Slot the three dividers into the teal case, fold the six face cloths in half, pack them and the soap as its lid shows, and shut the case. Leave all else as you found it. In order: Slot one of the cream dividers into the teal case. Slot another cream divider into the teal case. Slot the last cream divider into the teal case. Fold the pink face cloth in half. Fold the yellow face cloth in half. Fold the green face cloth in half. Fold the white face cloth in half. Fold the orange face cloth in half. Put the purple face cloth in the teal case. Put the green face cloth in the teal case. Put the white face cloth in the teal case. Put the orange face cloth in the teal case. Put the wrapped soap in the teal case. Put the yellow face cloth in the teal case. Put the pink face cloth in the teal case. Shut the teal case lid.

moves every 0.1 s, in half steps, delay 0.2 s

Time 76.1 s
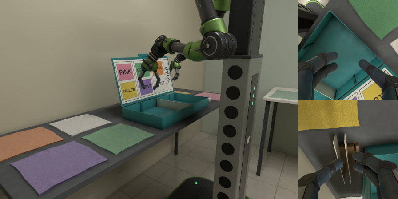C513 R550557684480595476577500436018t500482645i512517646m488516646e601501604 L500547523498600502400498502040t500529646i512472646m488472646e566495449

R494510495t500502500i500498500m500498500
R490524488t500511496i500491497m500491497
R482540482t500502499i500498499m500498499
R475556478t500511496i500491497m500490497
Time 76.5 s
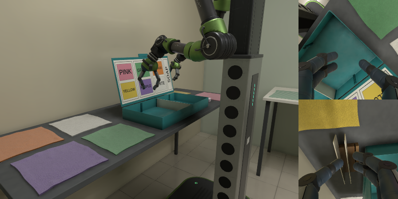C513 R549558684480595476577500436016t500483645i512516646m488515646e601502604 L500547523498600501400498502040t500529646i512472646m488472646e566495449

R470566476t500496503i500502502m500503502
R470566477500498500500t500503500i500497500m500497500
R477558480t500494503i500504502m500505502
R485548484i500503501
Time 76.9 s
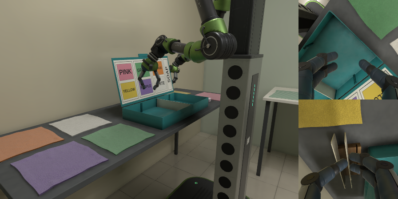C513 R545568681480595476577500436004t500489644i512511645m488510645e599502603 L500547523498600501400498502040t500529646i512472646m488472646e566495449

R492538486
R495532489
R495530491
R496528493
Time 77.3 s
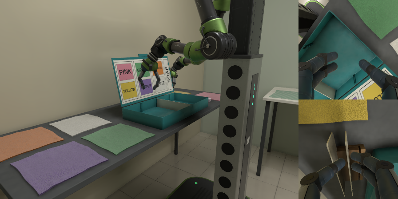C513 R542577678481595476577499436011t500485645i512513646m488513646e598501603 L500547523498600501400498502040t500529646i512472646m488472646e566495449

R496524493
R499518496
hold
hold
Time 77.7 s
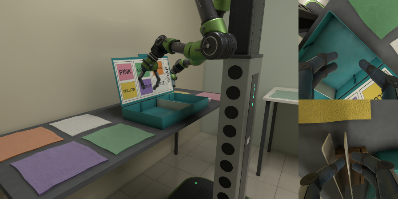C513 R541582677481595476577499436012t500485645i512514646m488514647e597501604 L500547523498600501400498502040t500529646i512472646m488472646e566495449

hold
R499498498t500504500i500496500m500496500
Rt500505500i500495500m500495500
R498498501t500505500m500495500
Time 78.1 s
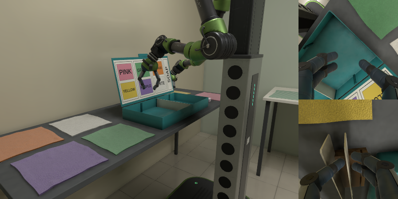C513 R541583677481595476577500436011t500485646i512513647m488513647e597501604 L500547523498600501400498502040t500529646i512472646m488472646e566495449

R500498500t500505500i500495500m500495500
Rt500505500i500495500m500495500
Rt500501500i500495500m500495500
R501494498t500511494i500492496m500492496
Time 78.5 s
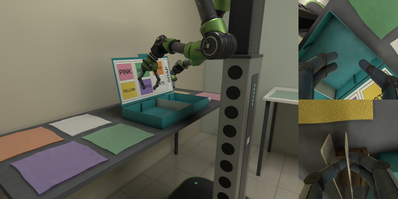C513 R541582677481595476577500436000t500491646i512508647m488508647e597501605 L500547523498600501400498502040t500529646i512472646m488472646e566495449

R501488498t500522487i500484491m500484491
R502478499500502500500t500530480i500478487m500478486
R501470502t500528482i500479488
R502460506500500500500i500478488m500477487
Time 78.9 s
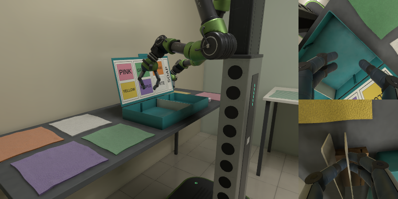C513 R541581677480595476577500436000t500493644i512506646m488507646e598501604 L500547523498600501400498502040t500529646i512472646m488472646e566495449

R503450510500496500500
R513438523498494499500
R525430536
R539430549
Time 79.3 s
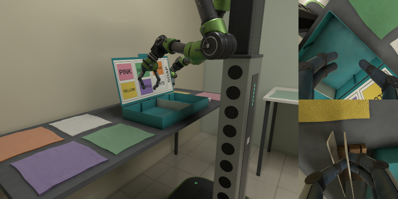C513 R541573679481595475578499437000t500493644i512506646m488507646e598501604 L500547523498600501400498502040t500529646i512472646m488472646e566495449

R549434552500502500500
R556444554506508505500
R560454553513514509500
R559468545519520513500
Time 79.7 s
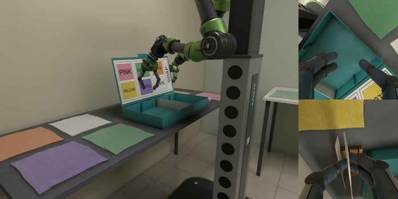C513 R549562688481595476577500437000t500493644i512506646m488507646e599500609 L500547523498600501400498502040t500529646i512472646m488472646e566495449

R556478535521522515500
R552484526522522517500
R549488519522522518500
R546490514522522518500
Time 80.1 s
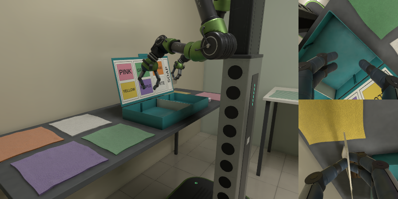C513 R558557696471595490569514428000t500493644i512506646m488507646e604502604 L500547523498600501400498502040t500529646i512472646m488472646e566495449

R543490510522522518500
R535488506522524518500
R530490502522524518500
R522494498522524518500
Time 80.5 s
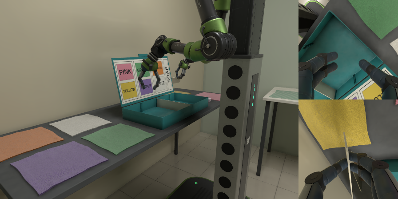C513 R565556699460591507556530423000t500493644i512506646m488507646e608504596 L500547523498600501400498502040t500529646i512472646m488472646e566495449

R519496494522524518500
R516498491520526517500
R520500490517528516500
R524500491515528516500
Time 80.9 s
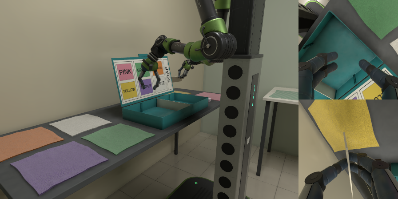C513 R569555699453585525540546421000t500493644i512506646m488507646e610506586 L500547523498600501400498502040t500529646i512472646m488472646e566495449

R529500493515530514500
R532500495515532514500t500526484m500476487
R534496496514532513500
R537492499512532511500
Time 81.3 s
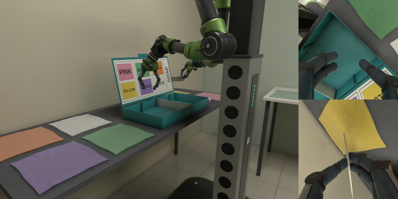C513 R573555698452578540522555420000t500493644i512506646m488507646e610507577 L500547523498600501400498502040t500529646i512472646m488472646e566495449

R538488501512534511500
R533488499510534512500
R525486493509534510500
R511488482505534511500
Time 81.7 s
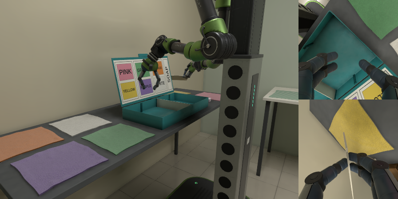C513 R580553699456571555502562421000t500493644i512506646m488507646e611507570 L500547523498600501400498502040t500529646i512472646m488472646e566495449

R498490473503536512500
R487496464497534511500
R483504457491534511500
R487510456484532509500
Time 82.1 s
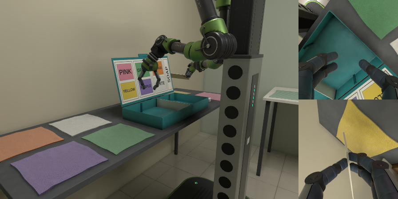C513 R580552695464567565482563425000t500493644i512506646m488507646e612507563 L500547523498600501400498502040t500529646i512472646m488472646e566495449

R493516456479530508500
R502516464479528506500
R510518470478528504500
R513516473476528505500m500475485
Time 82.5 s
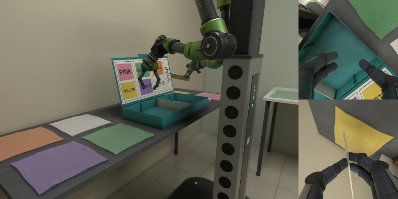C513 R579554688473572564464554424000t500493644i512506646m488507646e615506559 L500547523498600502400498502040t500529646i512472646m488472646e566495449

R511516474475526505500
R505514474473522506500
R500512473471520507500
R493512471468518505500
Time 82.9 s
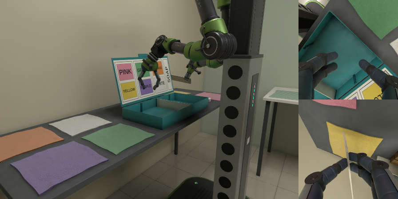C513 R581557683480580556451541423000t500493644i512506646m488507646e616506560 L500547523498600502400498502040t500529646i512472646m488472646e566495449

R488510468466516506500
R481504470467514508500
R476500469467510508500
R471494471465508508500
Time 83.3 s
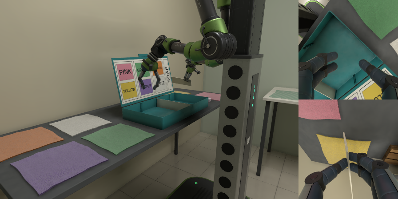C513 R579559678482589542442524423000t500493644i512506646m488507646e615507563 L500547523498600502400498502040t500529646i512472646m488472646e566495449

R467490474465506510500
R470486482471504509500
R477488486477502507500
R487490491487500504500
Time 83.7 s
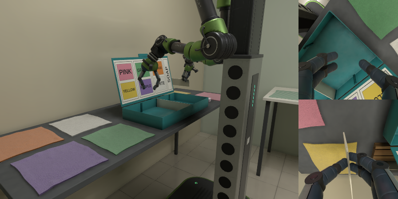C513 R574558673478594525437506422000t500493644i512506646m488507646e613507568 L500547523498600502400498502040t500529646i512472646m488472646e566495449

hold
hold
hold
hold
